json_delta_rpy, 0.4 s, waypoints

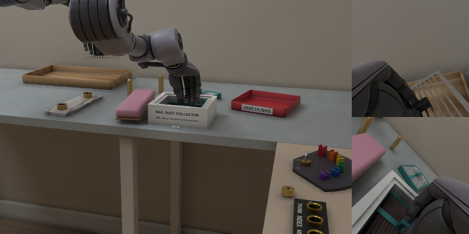R 316 -342 52, 11 -14 -98, 99 1 11, 3, tips 15 36 124, 21 54 126, 5 54 126, -11 50 122, -29 51 109. L 666 80 127, 11 -2 -99, -89 -44 -9, 5, tips 15 -36 124, 21 -56 127, 5 -57 125, -11 -48 122, -29 -50 109. Base. Camera -905 -646 395, 92 25 -30, 26 -97 1

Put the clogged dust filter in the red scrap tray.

{"right": {"position": {"x": -0.6, "y": 0.1, "z": 5.0}, "rotation": {"roll": 0.0, "pitch": 0.1, "yaw": 0.0}, "grip": 0.00, "thumb": {"thumb_x": 3.0, "thumb_y": 25.9, "thumb_z": -11.5}, "index": {"index_x": -1.0, "index_y": -16.3, "index_z": -6.8}, "middle": {"middle_x": 0.0, "middle_y": -7.9, "middle_z": -4.8}, "ring": {"ring_x": 0.6, "ring_y": -2.1, "ring_z": -0.2}, "little": {"little_x": 0.3, "little_y": -1.6, "little_z": 0.1}}, "left": {"position": {"x": -0.1, "y": 0.2, "z": -0.1}, "grip": 0.00, "thumb": {"thumb_x": 5.1, "thumb_y": -28.3, "thumb_z": -12.2}, "index": {"index_x": -2.0, "index_y": 21.6, "index_z": -9.8}, "middle": {"middle_x": 0.0, "middle_y": 10.1, "middle_z": -4.9}, "ring": {"ring_x": -0.2, "ring_y": 0.1, "ring_z": 0.0}, "little": {"little_x": 0.4, "little_y": -0.7, "little_z": -0.1}}, "base": {"forward": -0.2, "left": -0.1, "turn_left": 0.0}}
